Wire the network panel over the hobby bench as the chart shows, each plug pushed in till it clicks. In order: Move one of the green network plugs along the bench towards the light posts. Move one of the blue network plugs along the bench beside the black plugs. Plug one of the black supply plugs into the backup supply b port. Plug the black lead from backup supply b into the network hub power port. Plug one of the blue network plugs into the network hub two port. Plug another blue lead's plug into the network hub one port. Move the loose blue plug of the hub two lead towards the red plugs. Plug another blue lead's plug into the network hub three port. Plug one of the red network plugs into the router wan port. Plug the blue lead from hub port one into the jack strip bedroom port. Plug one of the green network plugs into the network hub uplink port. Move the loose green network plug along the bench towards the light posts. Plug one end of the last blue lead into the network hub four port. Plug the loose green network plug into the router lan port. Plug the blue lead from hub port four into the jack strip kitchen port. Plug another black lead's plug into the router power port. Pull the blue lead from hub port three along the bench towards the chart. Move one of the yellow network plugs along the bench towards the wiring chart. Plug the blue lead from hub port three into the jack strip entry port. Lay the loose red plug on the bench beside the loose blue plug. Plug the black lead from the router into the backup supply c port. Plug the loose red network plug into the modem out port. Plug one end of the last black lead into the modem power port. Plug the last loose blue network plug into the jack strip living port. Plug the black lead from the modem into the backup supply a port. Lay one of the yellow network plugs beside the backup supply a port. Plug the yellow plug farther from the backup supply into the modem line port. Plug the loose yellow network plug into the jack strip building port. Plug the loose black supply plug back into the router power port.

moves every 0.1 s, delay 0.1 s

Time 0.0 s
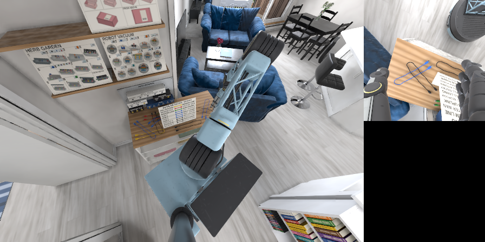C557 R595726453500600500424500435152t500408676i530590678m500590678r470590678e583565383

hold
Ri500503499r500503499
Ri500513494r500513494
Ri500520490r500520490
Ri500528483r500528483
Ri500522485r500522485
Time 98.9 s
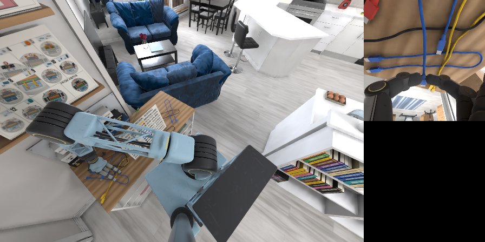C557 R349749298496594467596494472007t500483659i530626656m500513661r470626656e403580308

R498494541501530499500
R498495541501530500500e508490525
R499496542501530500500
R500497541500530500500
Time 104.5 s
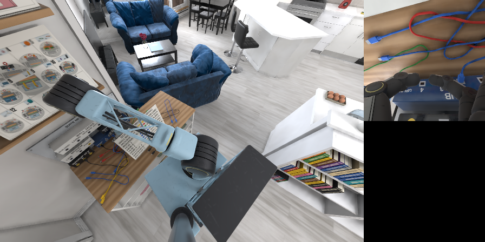C557 R374744393483594530420505440016t500479658i530625657m500519660r470625656e411574332

R545503542497512497500
R545503540497512498500
R545503539497514498500
R545502539497516498500
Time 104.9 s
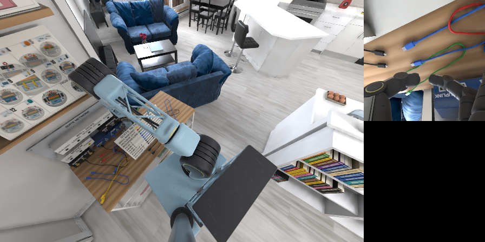C557 R393746410493596528410506456016t500479658i530625657m500519660r470625657e422573353

R543503538497521499500
R539503536497527500500
R530504529496533501500
R519504523496537502500
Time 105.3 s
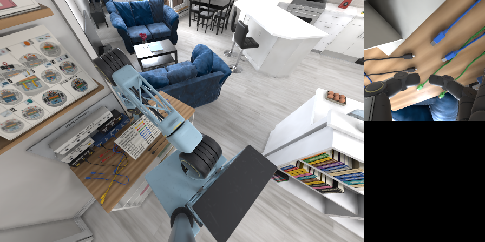C557 R410747425503597524400505494016t500479658i530625657m500519660r470625657e435574371

R509505515496539502500
R500506508497539503500
R490506502497539504500
R482506498497538505500
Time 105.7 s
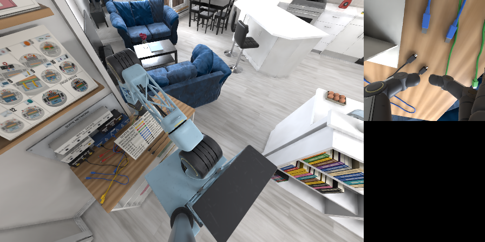C557 R411750429510598515414501551016t500479658i530625657m500519660r470625657e438579377

R471507495497533506500
R464507493497527507500
R466506492497518506500
R472503492498510505500
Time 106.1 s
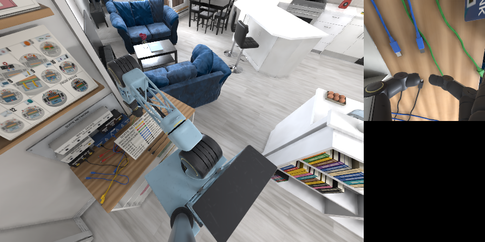C557 R397753426506600507443498582016t500479658i530625657m500519660r470625657e435586377

R482502492499505503500
R490502493
R496501496500501501500
hold
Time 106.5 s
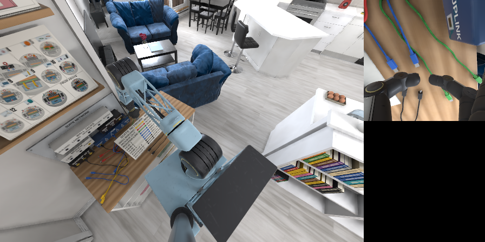C557 R392754424504600505447497585016t500479658i530625657m500519660r470625657e434587376

hold
hold
R502500497501499499500
R506500494502499498500
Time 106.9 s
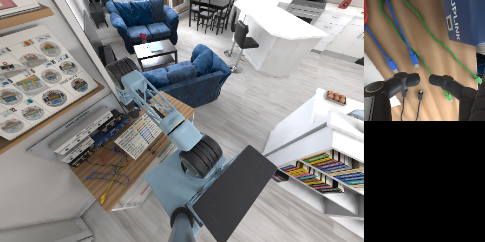C557 R392754423504600506447497585016t500479658i530625657m500519660r470625657e433587375

R510501489503498497500
R513502484504498496500e486493481
R515502475506498492500e476494469
R515500471509498489500e468495456
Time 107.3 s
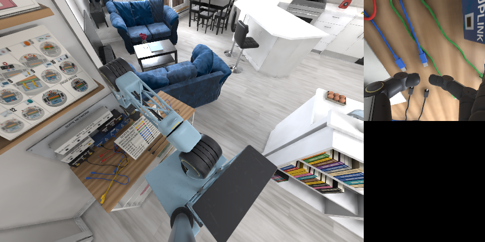C557 R397754418508599511445496583016t500479658i530625657m500519660r470625657e429585370

R510499470509497489500
R506498472509496489500
R502498478508495490500
R497498482506495492500
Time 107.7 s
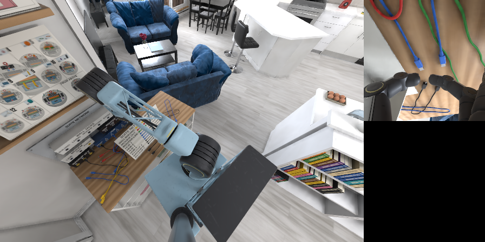C557 R401754405523594525439494579016t500479658i530625657m500519660r470625657e413585345

R497500488504496494500
R498501493503498496500
R500500497
hold
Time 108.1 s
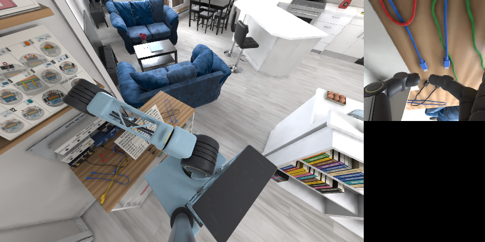C557 R400754402528591530436494577016t500479658i530625657m500519660r470625657e408587337

hold
R500500500
hold
hold
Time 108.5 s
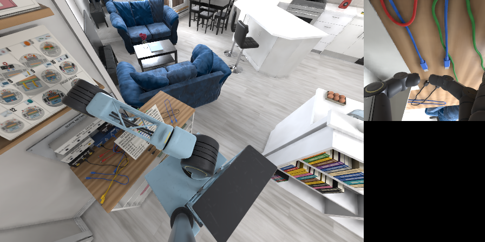C557 R400753401528591530436494577016t500479658i530625657m500519660r470625657e408587336

Re502499504
Re504498509
Re506497512
R500500500e507497514
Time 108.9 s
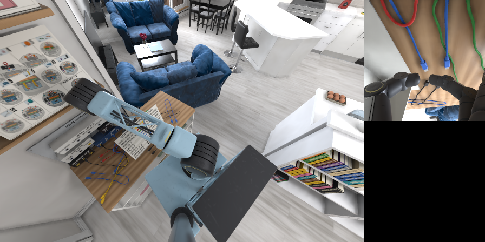C557 R400754401528591530436494577016t500479658i530625657m500519660r470625657e409586339

Re507497513
hold
hold
hold
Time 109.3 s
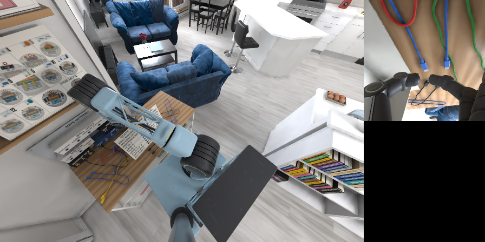C557 R400754401528591530436494577016t500479658i530625657m500519660r470625657e411585343

R501504500t500498500m500502500
R501510501
R501516501500501500500
R501519502
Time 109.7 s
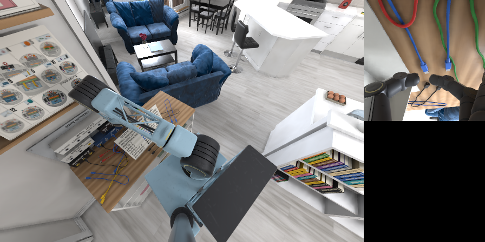C557 R400757402528591530436494577019t500478658i530625657m500520660r470625657e410589343

R502519501500501500500
R502517501
R500513501
R500509500
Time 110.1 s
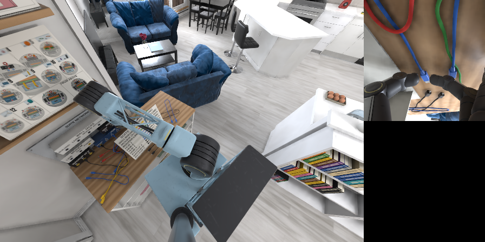C557 R401765402529591530437495578020t500478658i530625657m500521660r470625657e409596344

R500505500
R500503500
R500502500
hold
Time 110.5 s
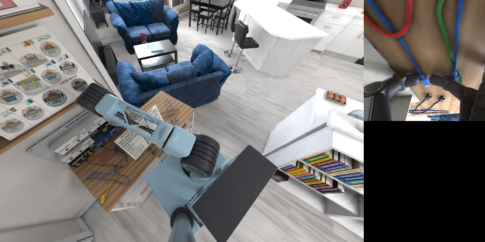C557 R401767402529591530437494578020t500478657i530625657m500521660r470625657e408597344

hold
R501500501
R502500501e503498505
R502500501t500499501e502500505
hold
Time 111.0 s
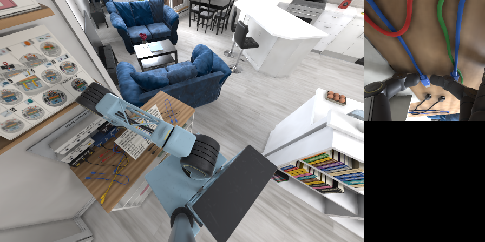C557 R401767402529591530437494578020t500478658i530625657m500521660r470625657e409597345

hold
hold
Rt500504500m500496500
Rt500505500m500495500
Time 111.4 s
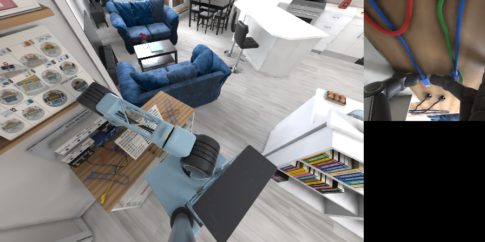C557 R401767402529591530437495578019t500478658i530625657m500520660r470625657e409597345

Rm500495500
Rt500504500m500495500
Rt500503500m500495500
Rt500501499i500499501m500495498r500499501
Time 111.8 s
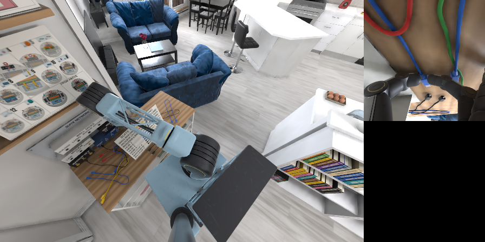C557 R401767402529591530437494578010t500482658i530625657m500516661r470625657e409597345

Rt500507495i500496504m500486491r500495504
Rt500513491i500493506m500478484r500493506
Rt500510494i500492507m500483489r500493506
R501501500t500512493i500492506m500481489r500492506
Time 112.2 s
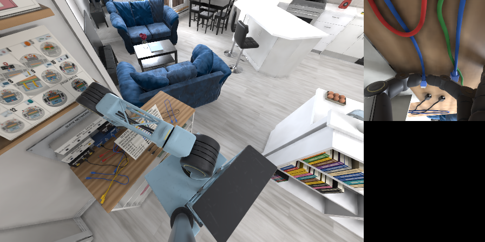C557 R401767402528591530437494578008t500482658i530622659m500513659r470619662e409597345

R501501500t500514492i500492506m500479488r500492506
Rt500516490i500492506m500477486r500492506
Ri500492506m500476485r500492505
Rm500476484r500492505
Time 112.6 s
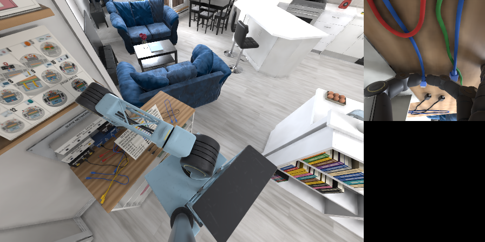C557 R401767403528591530437493578007t500482658i530620661m500513660r470611668e408597345

Ri500492506
Rr500494503
hold
Rr500495502
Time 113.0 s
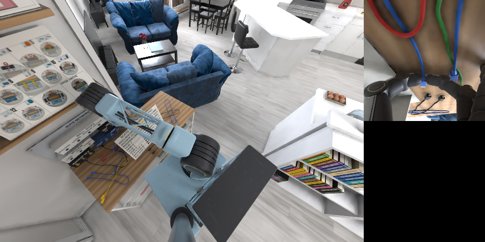C557 R401767403527591530437493578007t500482658i530619661m500513660r470601673e408597344

R502500500t500517489r500495502
R502499500i500492506r500495502
R502495500
R501489500i500492506
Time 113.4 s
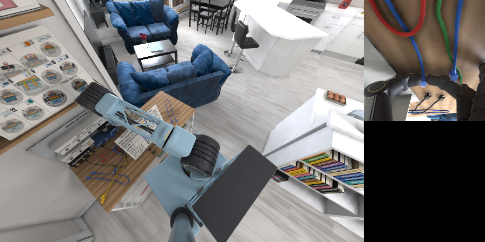C557 R401765402528591530437493577007t500482658i530616664m500513660r470596676e409596344

R501483500i500492505
R500479501i500492505
R500482500i500492505
R500491500i500492505m500476485
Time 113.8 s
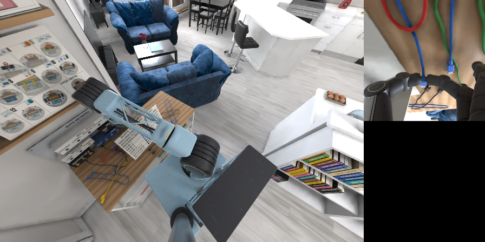C557 R401758402528591530437494578007t500482658i530606671m500513660r470595676e410589344

Ri500492504
hold
hold
R500496498i500496501m500476484
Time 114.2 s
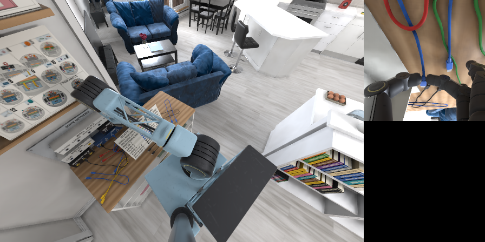C557 R401757402528591530437494578007t500483658i530598675m500513660r470595676e411589345

R499490496
R497481493499501500500
R495473491499502500500
R491465487499502500500
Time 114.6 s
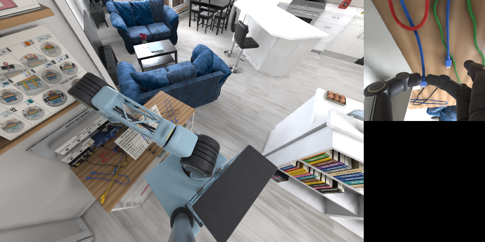C557 R400750400529591529438495578007t500483658i530594676m500513660r470595676e412582343

R487460483498502500500
R485458478
R483460474497501500500
R478466469497499501500
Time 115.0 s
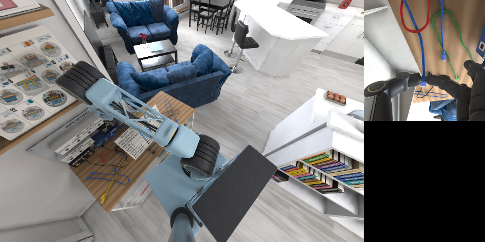C557 R393732390528592526440496580007t500483658i530594676m500513660r470595676e417567338

R475473466497496501500e508478488
R472483462497492501500
R470491462497489502500
R470501463497483502500
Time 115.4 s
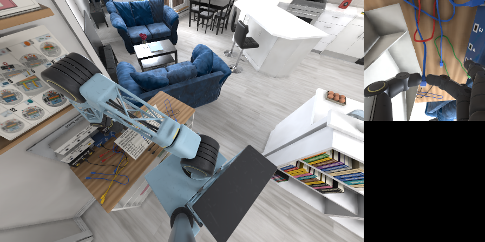C557 R381724375523594525431498573007t500483658i530594676m500513660r470595676e418560331

R472508464498478501500
R477514468498474501500
R480517472498471502500
R482517477499470502500
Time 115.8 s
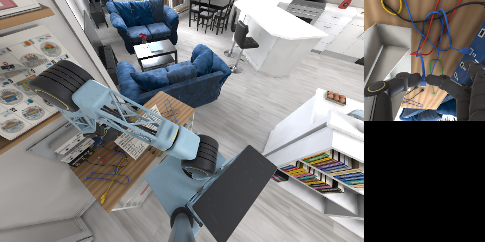C557 R370729361511595529409498541007t500483658i530594676m500513660r470595676e414562323

R483515482500469501500
R483514485500468501500
R484513489500469501500
R484512493500469502500
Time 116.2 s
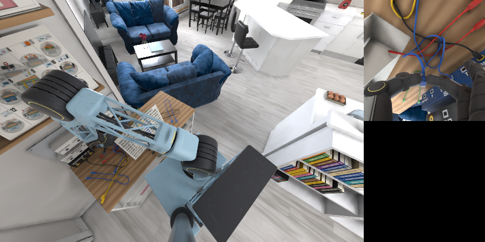C557 R362736354496595531400498495007t500483658i530594676m500513660r470595676e411565317

R482511496500468502500e496507497
R482509498500468501500e496508500
R482509502501468501500e495509498
R482509505501468501500e493511494
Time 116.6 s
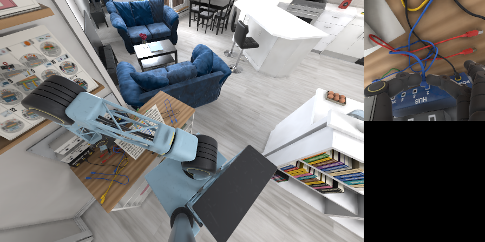C557 R354740353481595526414497449007t500483658i530594676m500513660r470595676e409568316

R482510507501470501500
R482511510503476502500
R484514512504483503500
R484515509504490504500
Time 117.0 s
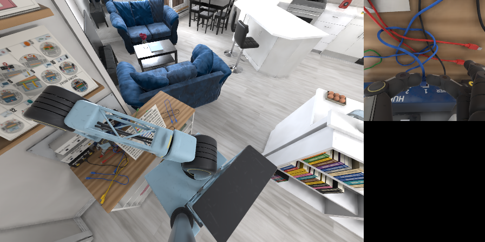C557 R347746356471594520439498421007t500483658i530594676m500513660r470595676e404577307

R485517508504498504500
R490515508t500517487m500477485
R494511506502501501500
R497506504
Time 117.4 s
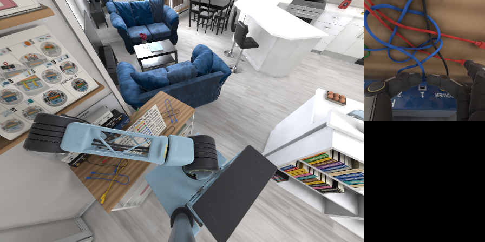C557 R342752359468592522441499419007t500483658i530594676m500513660r470595676e399588298

R499503501501500501500
hold
hold
hold
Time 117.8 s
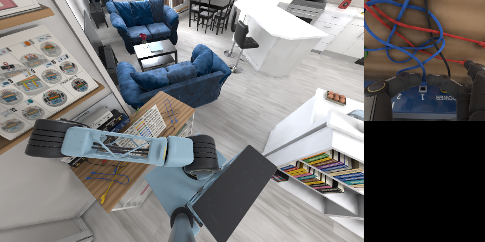C557 R342753360467592523441499419007t500483658i530594676m500513661r470595676e399590296

hold
Rt500516488i500507497m500476484r500508496
Ri500516491r500516491
Ri500516491r500516491
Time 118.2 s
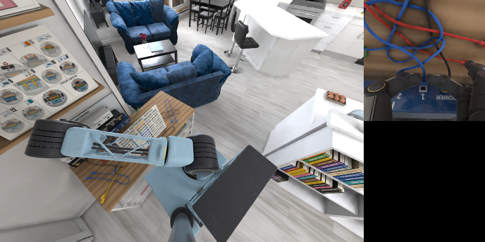C557 R342753360467592523441499419007t500483658i530601673m500513660r470602672e399590296

Ri500515490r500515490
Ri500513491r500514489
Ri500510493r500512491
Ri500507495
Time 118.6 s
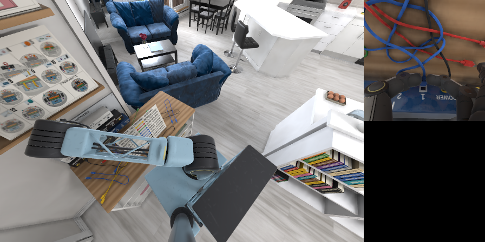C557 R342753360467592523441499419007t500483658i530618662m500513660r470621660e399590296

Ri500505496r500504497
hold
hold
R499500501499499501500
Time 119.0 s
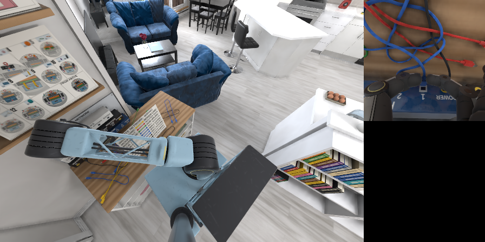C557 R342753360467592523441499419007t500483658i530623658m500513660r470624657e399590296

R498500502499498502500
R497500504498498503500
R496500504498498503500
R496500505499498503500
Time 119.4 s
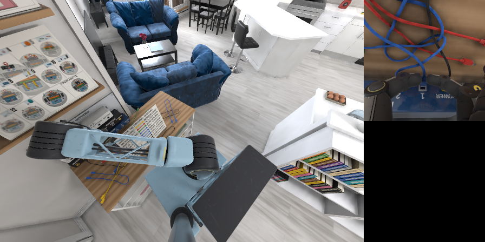C557 R340753361463591520443495418007t500483658i530623658m500513660r470624657e398591296

R496500503
R496500502
R496500503
R497501504501500501500
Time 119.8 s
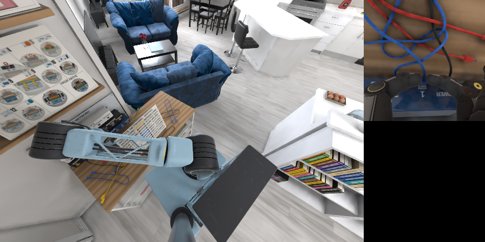C557 R338753362462590519444494417007t500483658i530623658m500513660r470624657e398592297

R497502503501498501500
R497502502501498501500
R496502503501498502500
R495502503501498502500
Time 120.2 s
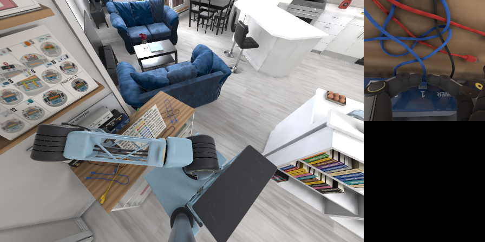C557 R337754363459589520447494416007t500483657i530623658m500514661r470624657e397595294

R494501503501499502500
R493500504501500503500
R493500504502500503500
R492500504
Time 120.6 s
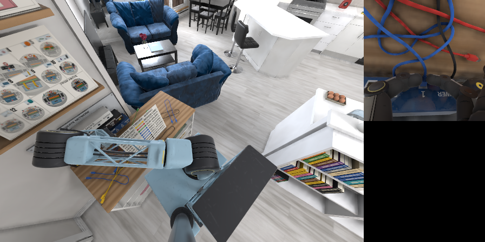C557 R336754364456587521447494415007t500483657i530623658m500514661r470624657e396599290

R494500503
hold
hold
R498499501t500511492i500502499m500482489r500501499
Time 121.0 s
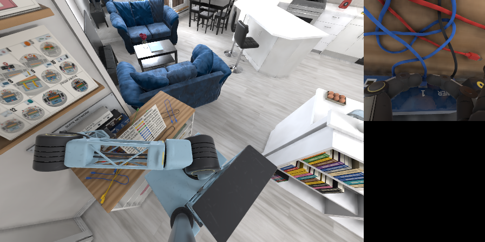C557 R335754365456587522447495415007t500483657i530623658m500514661r470624657e396600290

R501498499t500503498i500501500m500494497
R502494498t500499500i500499501m500500501r500499500
R503488496i500499500m500501500r500499501
R498479490502499497500t500499500i500499500m500502500e505478495
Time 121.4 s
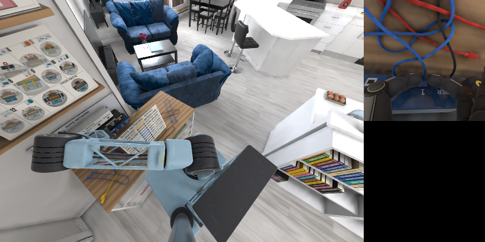C557 R336752364456587522447494415008t500483657i530623658m500514661r470624657e397597288

R493476482503497494500t500498500m500503500e508469497
R493480475504493492500t500496500m500505499e509468503
R497486473504489492500t500497501i500501500e509470510
R498489472503488492500m500502499e509471521
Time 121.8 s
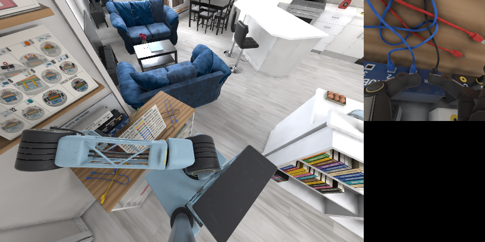C557 R334743354462590523456504410015t500480657i530624657m500518660r470624657e400585288

R500492469502485492500i500501500e509473526
R504497465501481492500r500501500e507481512
R509501461501479492500e503493486
R512505457501474491500e501499476
